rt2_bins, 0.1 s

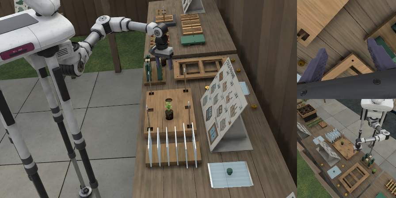R 721 -154 171, 1 -1 -100, -37 93 -1, 70. Base. Camera -204 -1475 1058, 42 71 -56, 81 -57 -11

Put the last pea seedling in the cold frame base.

0 139 144 128 128 128 135 93 128 128 128
